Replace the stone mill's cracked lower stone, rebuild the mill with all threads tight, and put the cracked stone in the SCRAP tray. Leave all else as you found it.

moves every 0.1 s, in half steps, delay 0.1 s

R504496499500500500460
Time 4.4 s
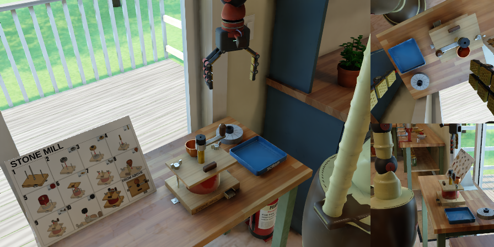C534 R534620484501600500403501476132e618516431

R499502496500508500460
R491510493500520500460
R480522487500538500500
R470534479501558502500
R460548475501576502460
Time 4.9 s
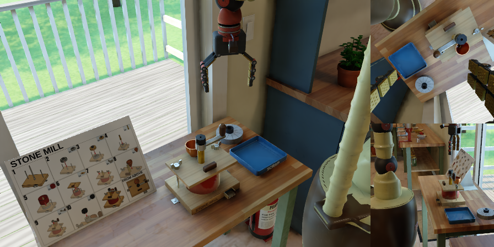C534 R531624482501600500400501497125e615517432

R452558470501592502460
R447564469499602503460
R446564467499604503461
R449566468499600503500
R452570470501594502500
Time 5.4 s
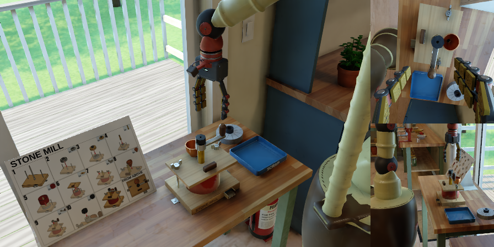C534 R517641475501600500434501575080e602521436

R462570474501576502500
R474564484501550504500
R491552493500526504500
R500540496
R504528499
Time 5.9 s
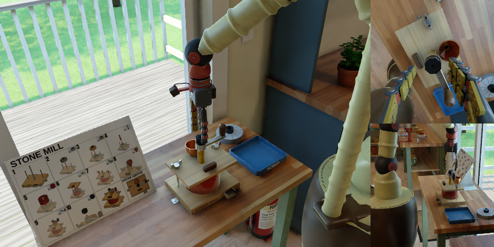C534 R509658470501600500478500598064e590528438

R504518499
R502510499
hold
hold
hold
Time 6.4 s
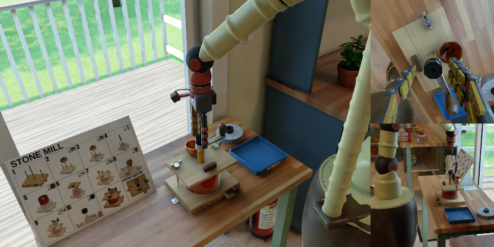C534 R509662470500600500478500598064e587529439

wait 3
R503494497
R505492496
hold
R504496499
hold
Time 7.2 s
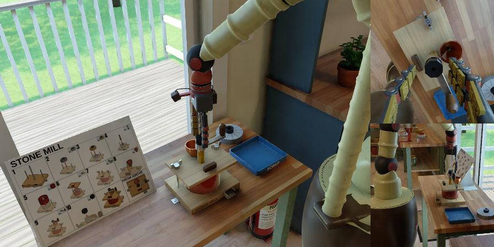C534 R510662470500600500478500598064e588529439

hold
R500498500
R498498501500500500460
R498498501500500500460
R500498500500500500460
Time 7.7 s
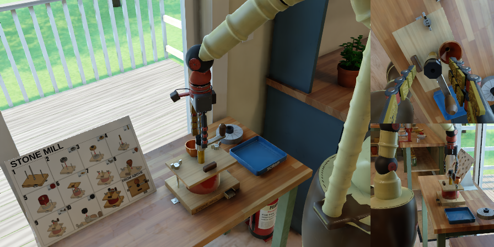C534 R509662471500600500478500598064e587529439

hold
R503496497500500500460
R503496497500500500463
hold
hold
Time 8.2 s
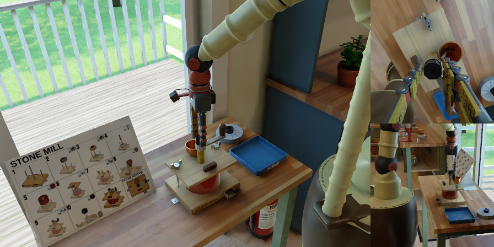C534 R509662471500600500478500598036e587529440

hold
hold
hold
hold
R503496497500494500500
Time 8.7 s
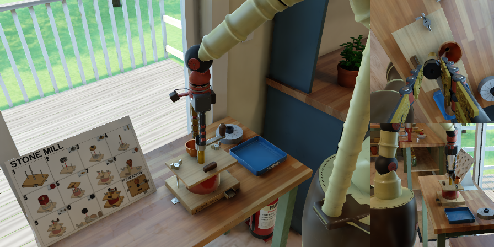C534 R509662471500600500478500598032e587529440

R503496497501458502500
R503496497503414501500
R503496497503390501500
R503496497503384501500
R503496497503384501500
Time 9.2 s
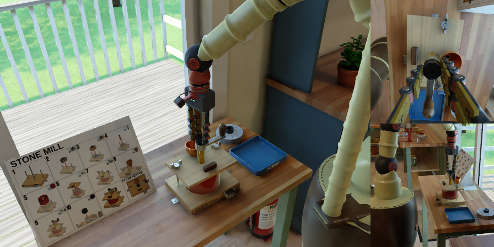C534 R509662471500600500425500567032e587529440

R505496496503384501500
R505496496503384501500
R505496496503384501500
R505496496501384502500
R505496496501382502500
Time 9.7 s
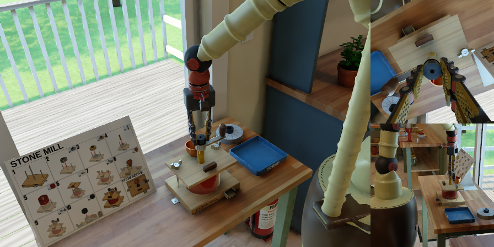C534 R508662471500600500405500468032e587529439

R505496496501382502500
R505496496501384502500
R506496498501384502500
R507496497500384500500
R506496498500384500500
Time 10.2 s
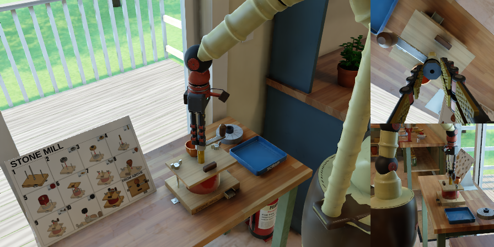C534 R508662471500600500481500402032e587529439

R506496498502384499500
R506496498503384501500
R506496498503384501500
R506496498503382501500
R506496500503382501500
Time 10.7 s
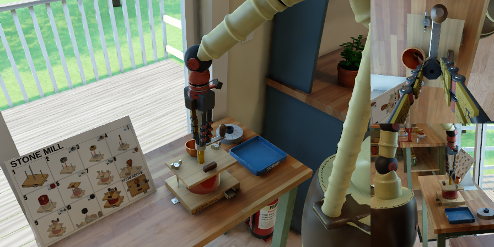C534 R508662471500600500569500427032e587529439

R506496500503384501500
R506496500503384501500
R506496500503384501500
R504496499503384501500
R504496499501384502500
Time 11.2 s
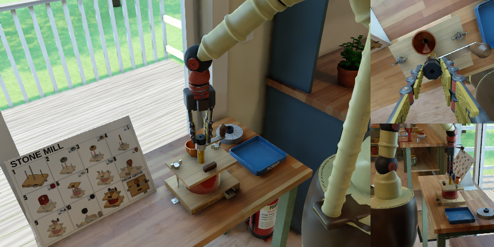C534 R509662471501600500597499524032e587530439

R504496499501388502514
R504496499501426502500
R504496499501470502500
hold
hold
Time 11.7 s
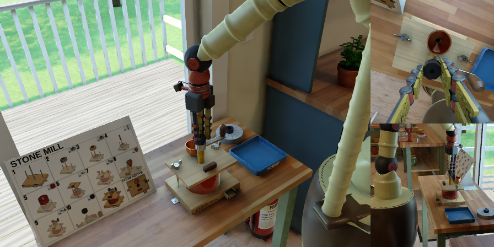C534 R509662471501600500554500584032e587530439

hold
hold
hold
R502496499500504500500
R502496499500542500500
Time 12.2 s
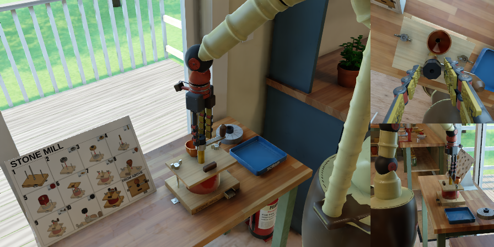C534 R509662471500600500555500584046e587530439

R504496499501586502500
R504496499500610500500
R503496497500614500500
R501498497500616500500
R502498499500616500500
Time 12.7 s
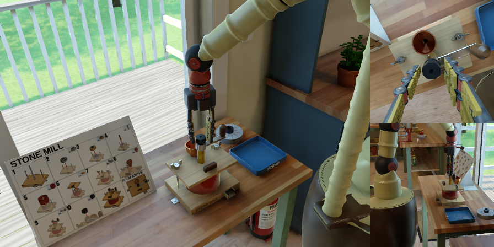C534 R509662471500600500599500516046e588530439

R502496499498614501500
R504496499498614501500
R504496499500616500500
R504496499500616500500
R501496497500614500500
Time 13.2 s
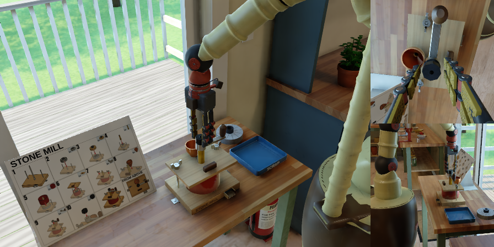C534 R509662471500600500570500429046e588530439

R502496499500614500500
R502496499500614500500
R504498499498616501500
R504498499498616501500
R504496499500614500500
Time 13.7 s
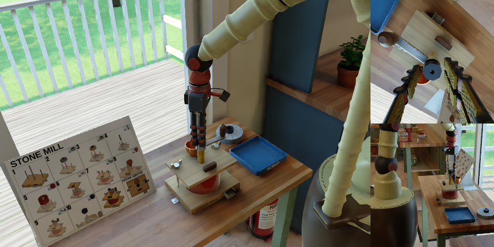C534 R509662471500600500462500407046e588530439

R503496497500614500500
R503496497500614500500
R504496499500616500500
R502496499498616501500
R502496499499614503500
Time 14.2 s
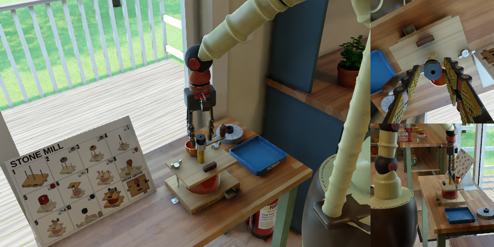C534 R509662471500600500401500487046e588530439

R502496499500614500500
R503496497500616500500
R503496497500616500500
R504496499500614500500
R502496499500608500474
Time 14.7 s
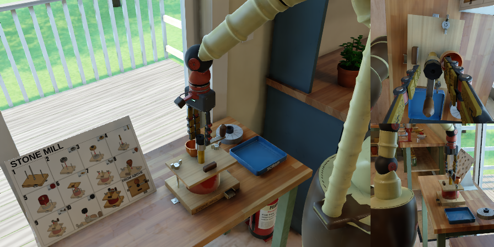C534 R509662471500600500440500580046e588530439

R502498499501572502500
R503498497501530502500
R503496497
hold
hold
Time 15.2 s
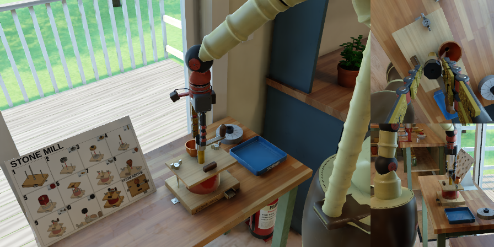C534 R509662471500600501479499598036e588530439

hold
hold
hold
hold
hold
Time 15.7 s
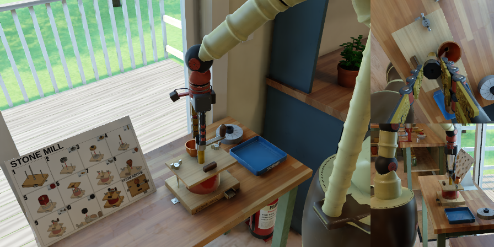C534 R509662471500600501479499598032e588530439

hold
R503496497500452500500
R503496497500406500500
R503496497500386500500
R503496497500384500500
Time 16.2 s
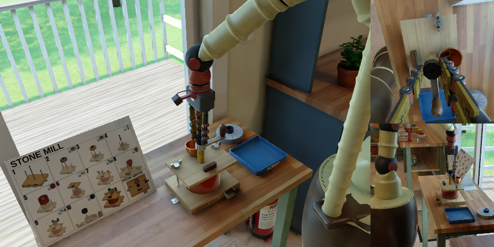C534 R509662471500600500449500586032e588530439

R503496497502382499500
R503496497502384499500
R505496496502384499500
R505496496502384499500
R505496496502382499500
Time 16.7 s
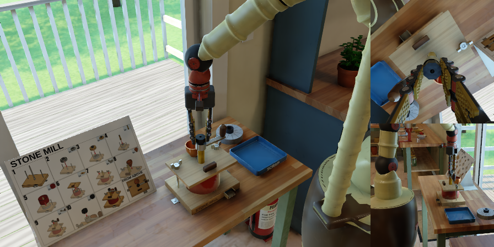C534 R508662471500600500401500487032e588530439

R505496496503382501500
R505496496503384501500
R507496495503384501500
R507496497502382499500
R507496497502382499500
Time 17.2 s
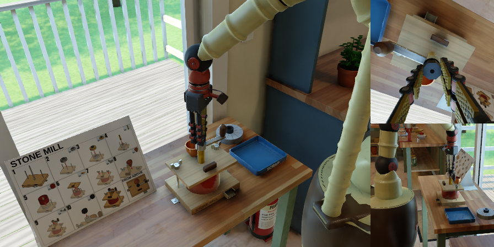C534 R508662471500600500462500407032e588530439

R507496497502384499500
R507496497503384501500
R506496498503384501500
R506496498503384501500
R506496498503382501500
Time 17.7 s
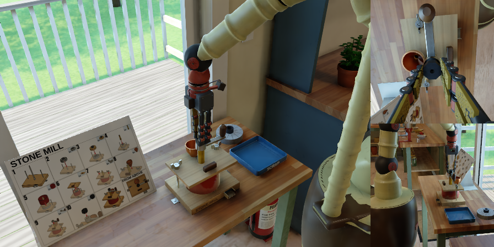C534 R508661471500600499562499422032e588530439

R506496500503382501500
R506496500503384501500
R506496500503384501500
R506496500503382503500
R504496500501382504500
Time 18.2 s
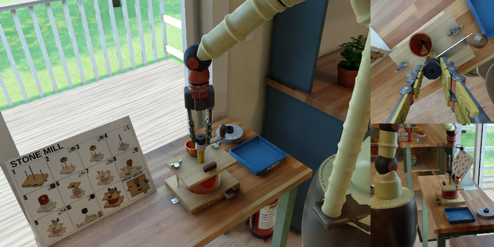C534 R509661471501600499599499516032e588530439

R504496499501384502500
R504496499501392502514
R504496499501430502500
hold
R504496499501496502500
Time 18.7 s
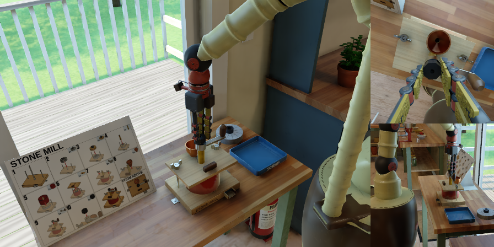C534 R509661471501600500554499584034e588530439

hold
hold
R502496499500508500500
R502496499500546500500
R502496499499590503500
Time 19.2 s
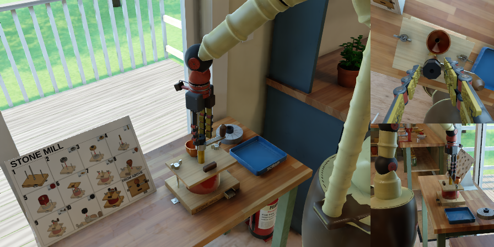C534 R509661471500600500556500583046e588530439

R503496497499612503500
R504496499500614500500
R504498499500614500500
R502498499500616500500
R501496497498616501500
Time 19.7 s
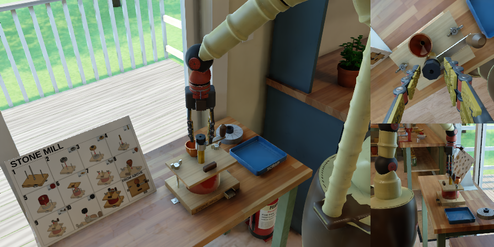C534 R509661471500600500600500493046e588530439

R501496497498614501500
R504496499500614500500
R504496499500614500500
R504496499500616500500
R502496499498616501500
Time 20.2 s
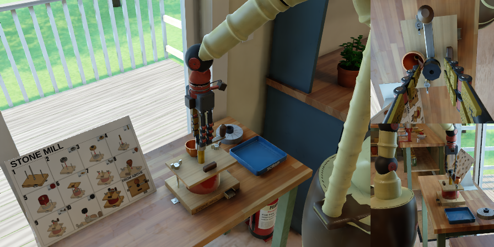C534 R509661471500600500543500410046e588530439

R502496499498614501500
R504496499500614500500
R504498499500616500500
R503496497498616501500
R501496497498614501500
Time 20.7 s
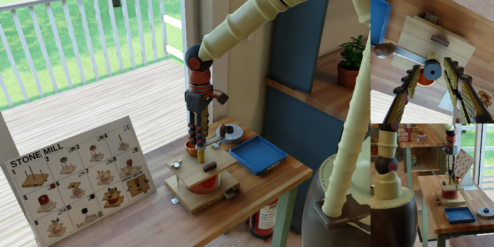C534 R509661471500600500442500419046e588530439

R502496499500614500500
R504498499500614500500
R504496499500616500500
R504496499498616501500
R502496499498614501500
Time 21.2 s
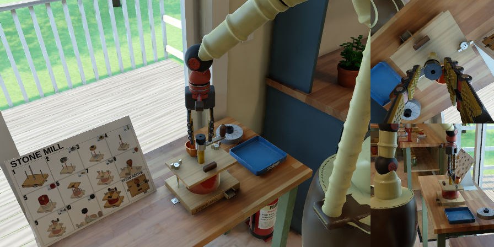C534 R509661471500600500401500510046e588530439

R502496499500614500500
R501496497500616500500
R503496497501616502500
R504496499501606502474
R504496499500568500500
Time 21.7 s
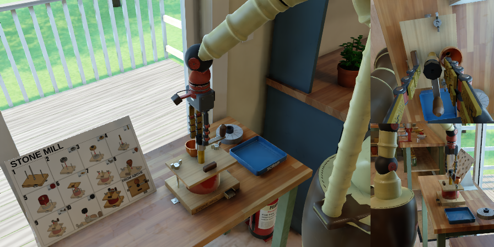C534 R509661471500600500460500592046e588530439

hold
hold
hold
hold
hold
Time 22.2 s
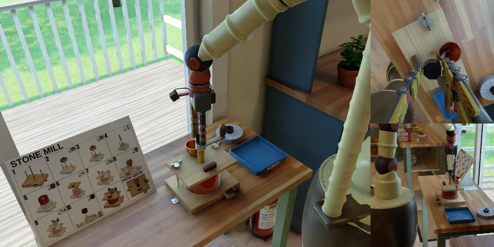C534 R509661471500600500479500598034e588530439

hold
hold
hold
hold
hold
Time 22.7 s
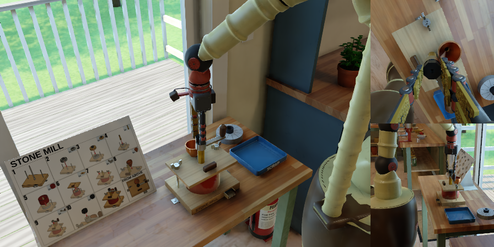C534 R509661471500600500479500598032e588530439

R503496497500454500500
R503496497500406500500
R503496497500386500500
R503496497500384500500
R503496497500384500500
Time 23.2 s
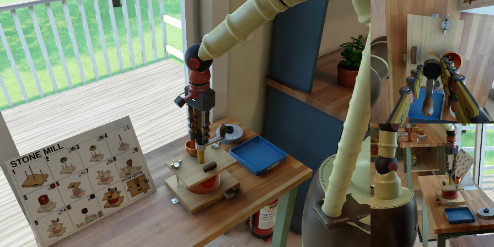C534 R509661471500600500425500566032e588530439

R505496496501384502500
R505496496501384502500
R505496496503384501500
R505496496503384501500
R505496496500382500500
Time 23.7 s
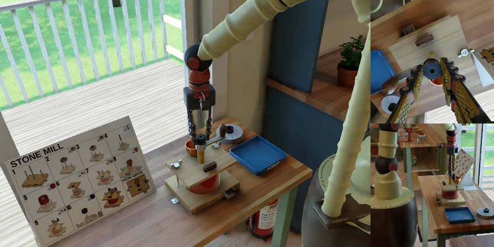C534 R508661471500600500406500467032e588530439

R505496496500382500500
R507496495502384499500
R507496495502384499500
R507496497502384499500
R507496497502384499500
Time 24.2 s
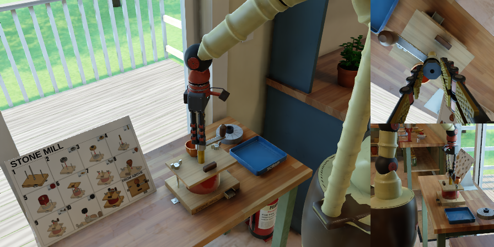C534 R508661471500600500483500401032e588530439

R507496497503384501500
R507496497503384501500
R507496497503384501500
R506496500503382501500
R506496500503382501500
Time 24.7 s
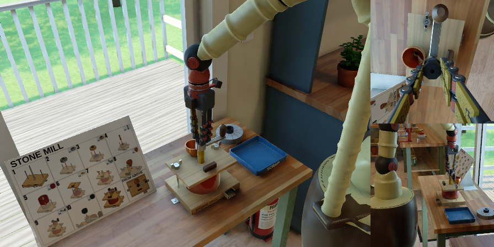C534 R508661471500600499570499429032e588530439

R506496500503384501500
R506496500503384501500
R506496500503384501500
R504496500501384504500
R504496500501384502500
